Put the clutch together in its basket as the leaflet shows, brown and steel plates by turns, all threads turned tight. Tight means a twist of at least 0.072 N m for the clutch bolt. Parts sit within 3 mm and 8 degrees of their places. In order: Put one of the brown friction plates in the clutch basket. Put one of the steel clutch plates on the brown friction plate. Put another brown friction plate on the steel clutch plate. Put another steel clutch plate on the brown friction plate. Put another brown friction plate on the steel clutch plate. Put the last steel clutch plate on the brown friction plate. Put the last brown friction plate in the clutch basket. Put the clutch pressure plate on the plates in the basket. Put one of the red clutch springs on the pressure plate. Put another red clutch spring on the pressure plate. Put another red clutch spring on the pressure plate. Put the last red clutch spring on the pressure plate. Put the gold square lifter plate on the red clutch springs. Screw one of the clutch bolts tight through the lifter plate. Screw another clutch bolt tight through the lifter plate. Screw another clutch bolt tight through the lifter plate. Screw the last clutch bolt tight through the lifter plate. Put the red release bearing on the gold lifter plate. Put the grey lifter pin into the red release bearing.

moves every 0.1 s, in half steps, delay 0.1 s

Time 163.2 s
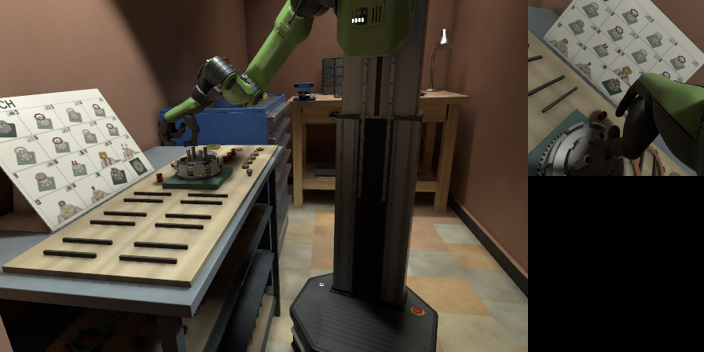C518 R439552467488599504401488501009t518529607i518561608m507543569r490541562e485524537

R500488503t500502500m500500504r500499503
R501496502r500499503
Rm499500503r500500502
hold
R500500497t499496500i499504500
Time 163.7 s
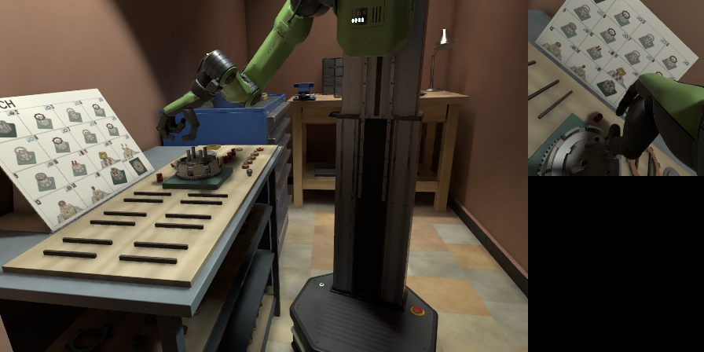C518 R439550468488599504401488505008t518531607i518563608m507543573r490540565e483523536

R505500488500492500500
R511500475499484498500t500497500
R519500460499474498500
R525500450499470498500
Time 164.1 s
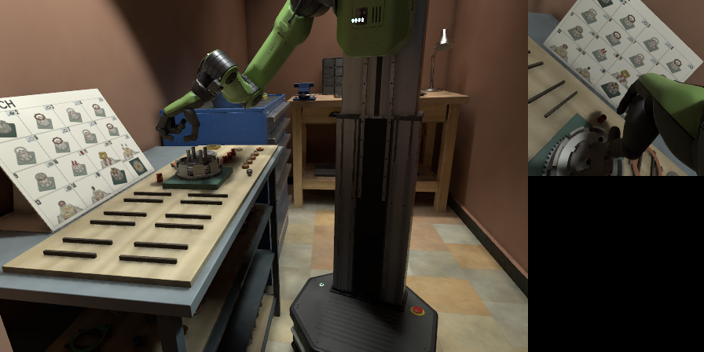C518 R440550465488599503401488499013t517527607i517567608m506543574r490540566e484524535

R529500444499468498500
R530500440499466498500
R534500435499466496500
R534500432499468496500
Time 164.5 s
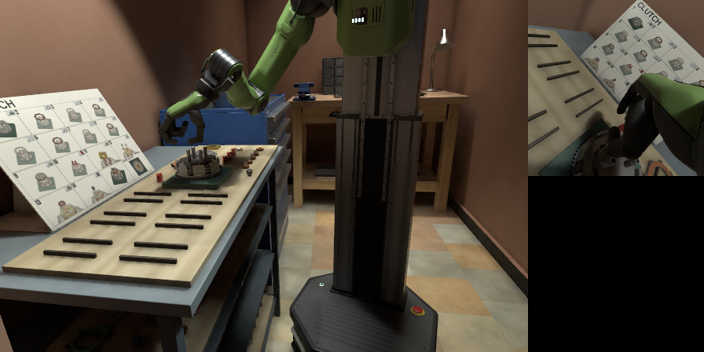C518 R446550453490599499404490476013t517527607i517567608m506543574r490540566e489530529

R536500428497468497500
R536502428499468498500
R530502443500476497500
R520500459500484497500
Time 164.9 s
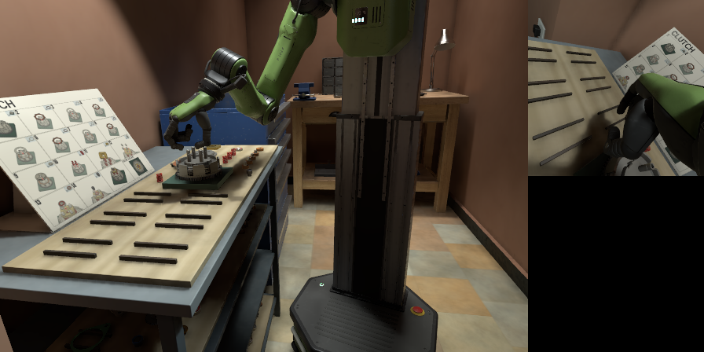C518 R453550438492600497412492453013t517527607i517567608m506543574r490540566e497536516

R510500478499492498500
R505500493
hold
R501500502500500500500
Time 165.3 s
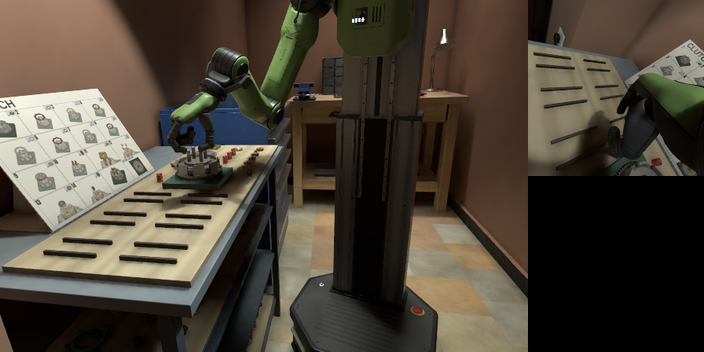C518 R456550432494600496416493447013t517527607i517567608m506543574r490540566e500538510

hold
B498500493
B495500481
B492500466
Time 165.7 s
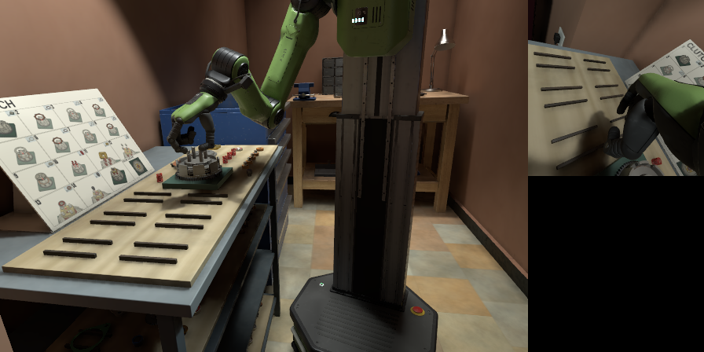C518 R456550433494600496415493447013t517527607i517567608m506543574r490540566e500538511

B489500454
R500498503 B487501444
B485501435
R501500502 B483501429
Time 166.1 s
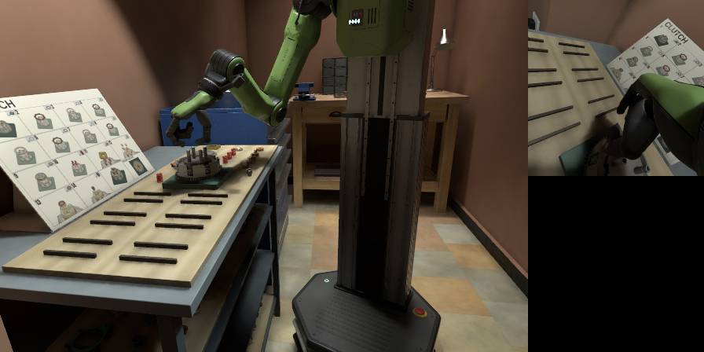C518 R450550454493600497409493458013t517527607i517567608m506543574r490540566e503538525

R501500502 B481501426
B481501424
B482501425
B483501429
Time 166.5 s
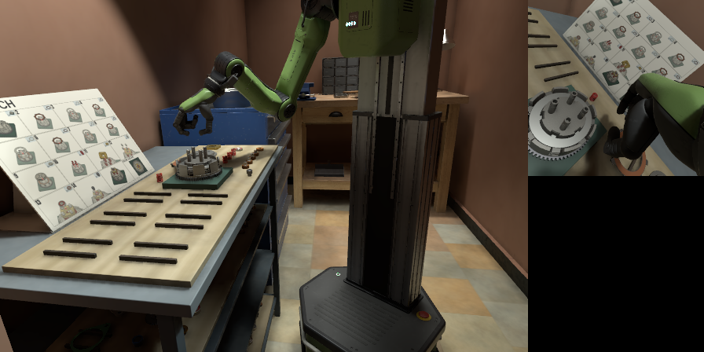C518 R447550490493600499402493479013t517527607i517567608m506543574r490540566e514538548

B485501436
B487501445
B489501456
R499500498 B492501469
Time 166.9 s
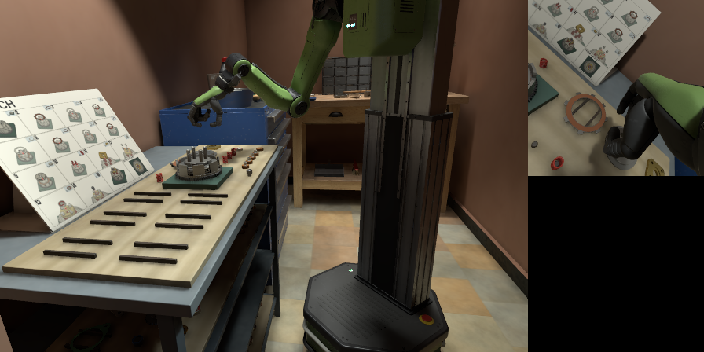C518 R450550522493600500400493499013t517527607i517567608m506543574r490540566e527538566

B496500483
R497500497
hold
R499500498
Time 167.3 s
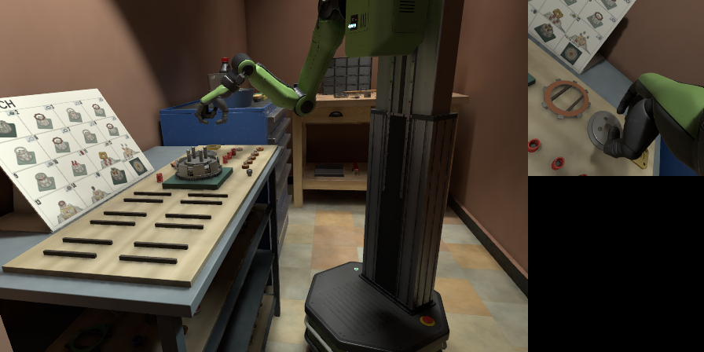C518 R452550532493600500400493505013t517527607i517567608m506543574r490540566e532538571

hold
hold
R481510484500494500500
R459522467500488500500
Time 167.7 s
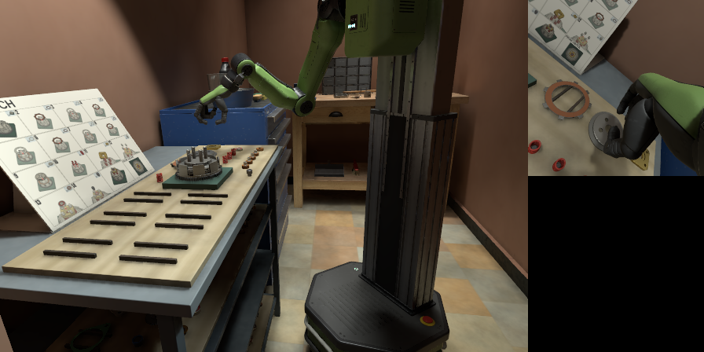C518 R452550531493600501400493504013t517527607i517567608m506543574r490540566e532538570

R441530453500484500500
R431536443500482500500
R425538440500482500500
R425540440501482502500
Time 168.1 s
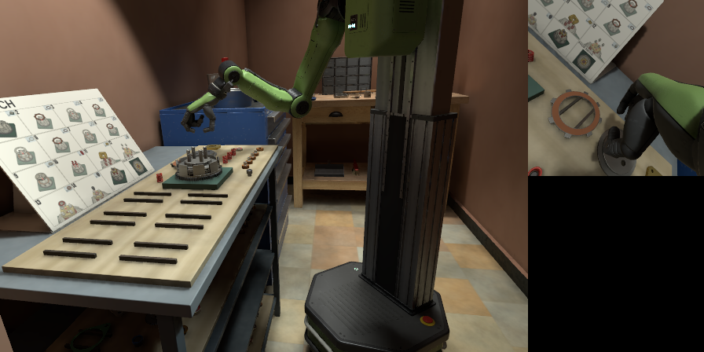C518 R441556522493600500400493494013t517527607i517567608m506543574r490540566e527538559

R428544443500484503500
R435546448500486503500
R456546464500490503500
R477540483501494502500
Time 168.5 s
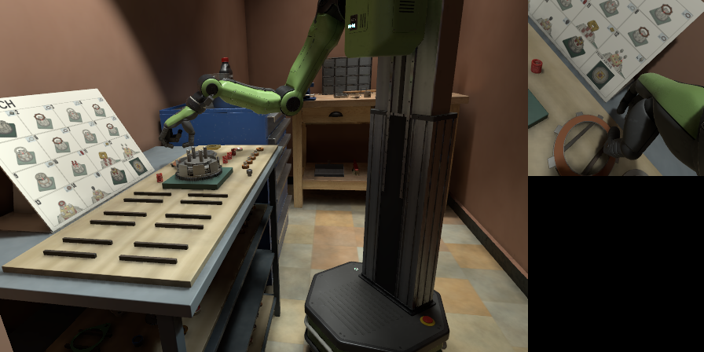C518 R425566510493600500402493482013t517527607i517567608m506543574r490540566e517533546

R493524495500498500500
hold
hold
R500500500
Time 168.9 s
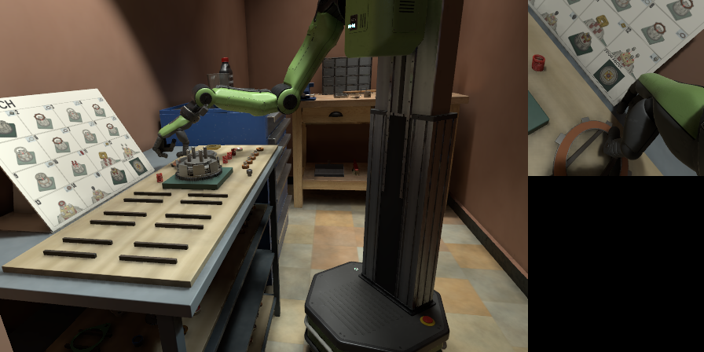C518 R422571507493600500402493479013t517527607i517567608m506543574r490540566e515532544

R500504500
R498516501
R498528501498500501500
R497530500
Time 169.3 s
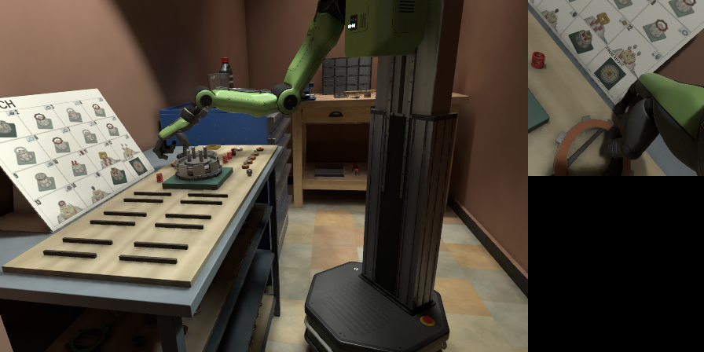C518 R422574507493600500402493479013t517527607i517567608m506543574r490540566e516532544

R499524498
hold
hold
R500500500
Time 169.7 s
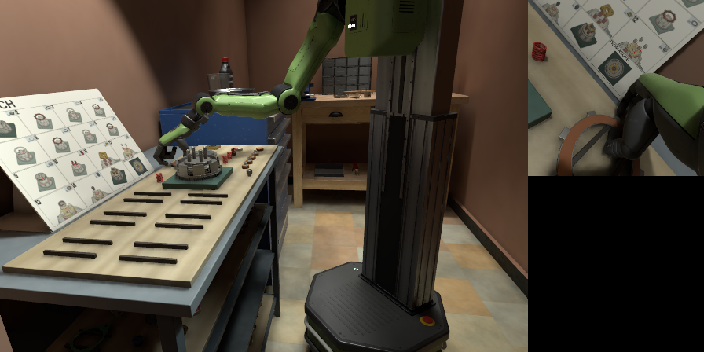C518 R422578507492600499403492479013t517527607i517567608m506543574r490540566e516533544

hold
Rt500504500i500495500
Rt500505500i501495500
Ri501494500
Ri501494500
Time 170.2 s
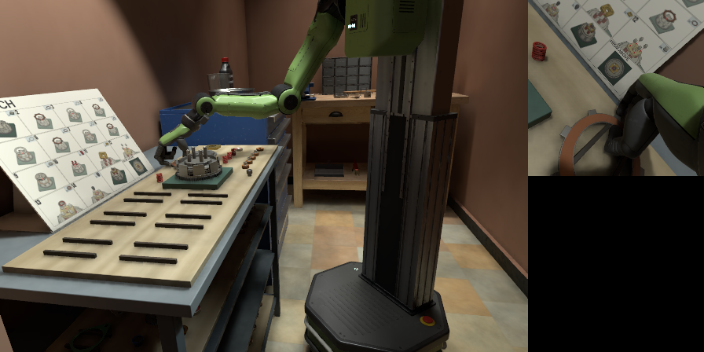C518 R422578507492600499403492479008t517530607i518563608m506543574r490540566e516533544

R500500500i500499499
Rt501501498i501497498
Rt501505497i501494496m500500497r500500497
Rt501508496i501491496
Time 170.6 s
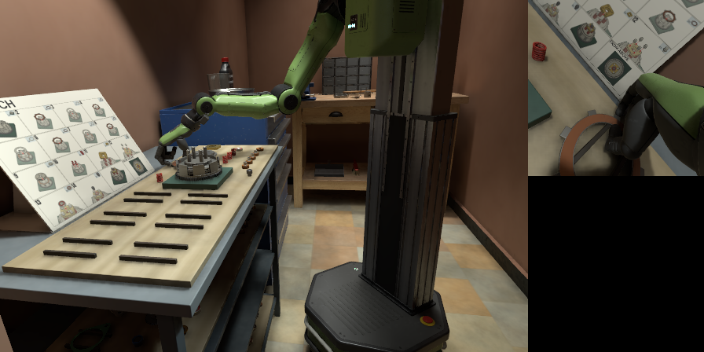C518 R422578507492600499403492479007t517530606i519561608m506543574r490540565e516533544

Ri501493496m500500497r500500497
Rt501506498i501494498m500500497r500500497
R500498500t501503499i501496499m500500497
R500486500r500501498
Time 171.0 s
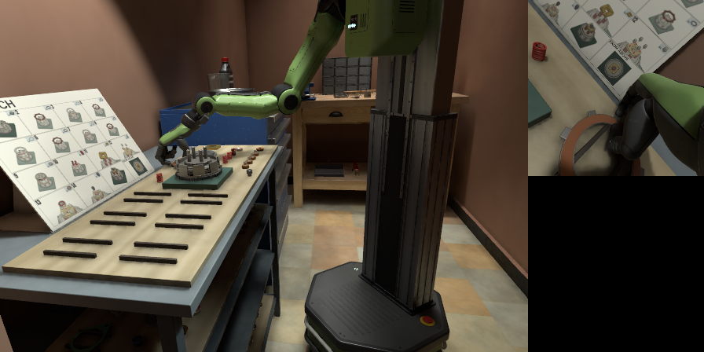C518 R422577507492600499403492479005t517532606i518560608m506543569r490541561e516533544

R498470501500502500500m500501499r500501500
R498444501500504500500
R501424502
R500412500500504500500m500500499r500500499
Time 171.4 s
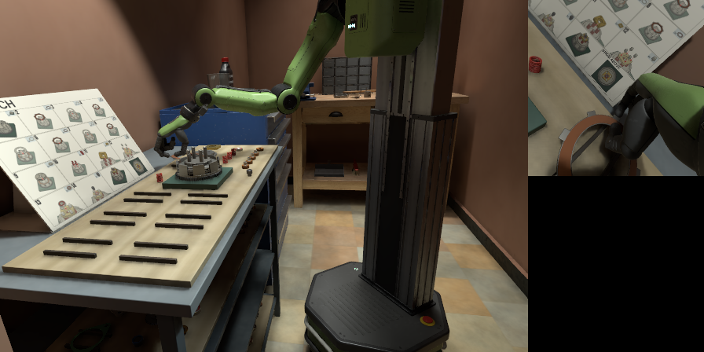C518 R422569507492600499402492481005t518532606i519560608m506544568r490542561e515532544

R498412501500504500500
R498430501
R500454500502502499500m500500499r500500499
R500476500
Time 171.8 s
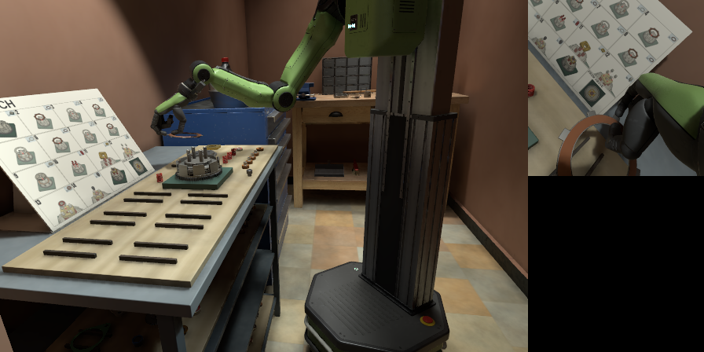C518 R422553508492600499402492483005t518532607i519560608m506544567r490541560e512530544

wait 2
R500500500
hold
B500500503
B499500511
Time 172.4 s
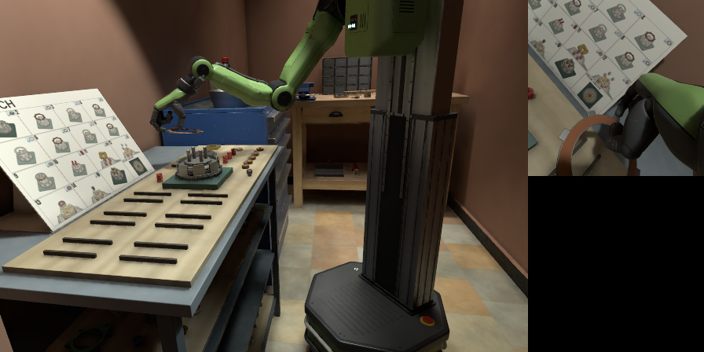C518 R421550508492600500402493483005t518532607i519560608m506544566r490541559e511529544

B498500524
R502500496 B498500537
B497500548
R500500497500500500500 B496500558
